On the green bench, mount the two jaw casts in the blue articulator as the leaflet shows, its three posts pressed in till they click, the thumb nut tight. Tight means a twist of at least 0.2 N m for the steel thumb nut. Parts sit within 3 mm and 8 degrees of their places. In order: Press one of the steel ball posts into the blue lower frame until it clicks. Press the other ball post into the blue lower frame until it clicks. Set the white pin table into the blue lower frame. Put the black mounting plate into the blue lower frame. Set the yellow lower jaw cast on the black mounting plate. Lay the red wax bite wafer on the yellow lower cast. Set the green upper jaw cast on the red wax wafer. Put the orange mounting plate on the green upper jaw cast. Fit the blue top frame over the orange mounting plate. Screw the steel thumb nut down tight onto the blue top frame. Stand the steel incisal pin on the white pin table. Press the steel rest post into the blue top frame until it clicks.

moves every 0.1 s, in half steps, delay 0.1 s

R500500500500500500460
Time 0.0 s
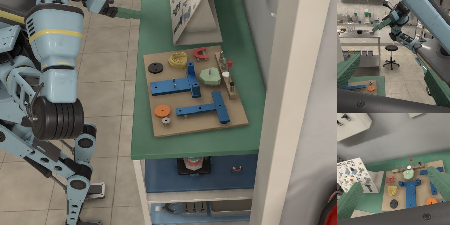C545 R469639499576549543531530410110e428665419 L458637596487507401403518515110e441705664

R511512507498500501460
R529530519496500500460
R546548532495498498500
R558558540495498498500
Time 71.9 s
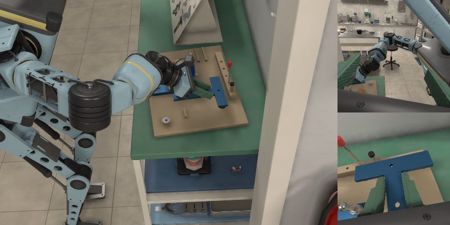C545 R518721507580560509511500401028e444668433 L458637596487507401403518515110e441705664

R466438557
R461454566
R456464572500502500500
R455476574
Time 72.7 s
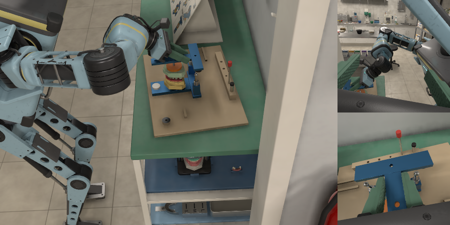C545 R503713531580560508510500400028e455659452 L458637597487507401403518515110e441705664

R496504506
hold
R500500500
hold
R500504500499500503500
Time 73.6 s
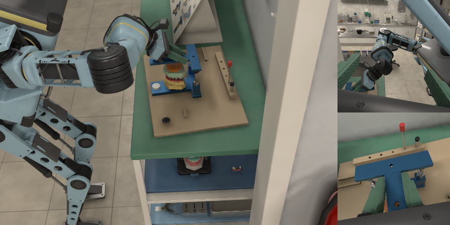C545 R502715532578561508510500401028e456660453 L458637596487507401403518514110e441705664

R500506500
hold
hold
hold
R500504500
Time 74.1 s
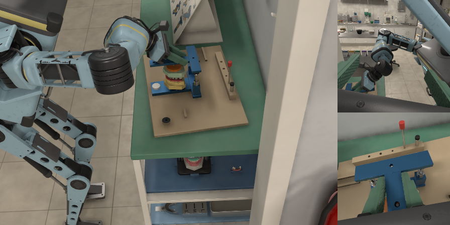C545 R502716532579561508510500401028e456661453 L458637596487507401403518514110e441705664

R499508498
R499510498
R500510500
R500510500
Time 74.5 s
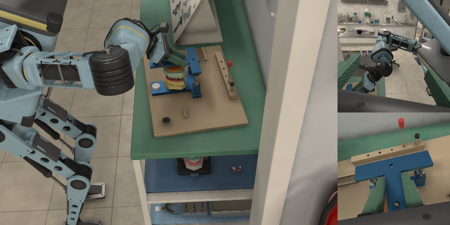C545 R503718532579561508510500401028e456662453 L458637596487507401403518515110e441705664

R500508500
hold
R500504500
hold
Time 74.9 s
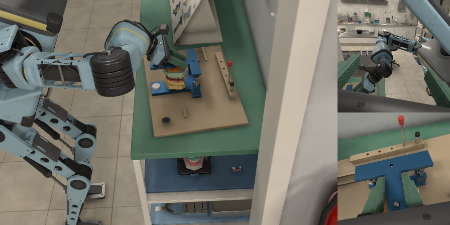C545 R503719532579561508510501401028e457663453 L458637596487507401403518515110e441705664

hold
R500504500501500502510
hold
hold
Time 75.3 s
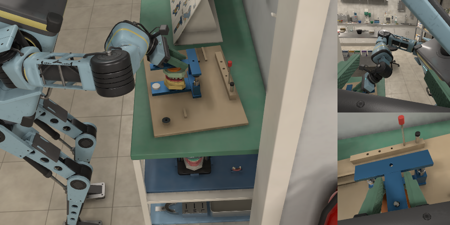C545 R503720532579561509510501401038e457664453 L458638596487507401403518514110e441705664

hold
hold
hold
R500488500
R499472498
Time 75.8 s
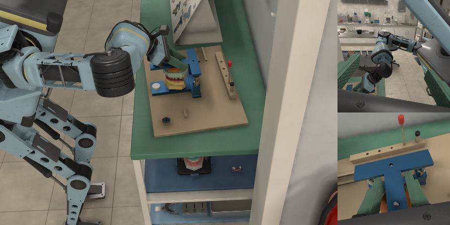C545 R503719532579561509510501401038e456663453 L458637596487507401403518515110e441705664

R498450494499498503500
R495434487496496508500
R490438472494492517500
R483456455491490527503
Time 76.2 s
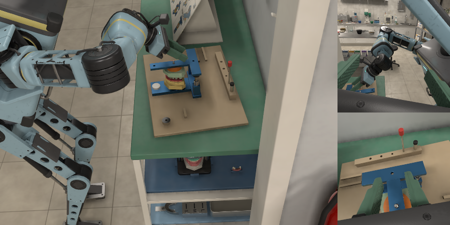C545 R501707529574567509513499401038e452655448 L458637597487507401403518514110e441705664

R480482448490488531500
R479502448490486531500
R479518448490486531500e470500460
R478528446490486531500e474506465
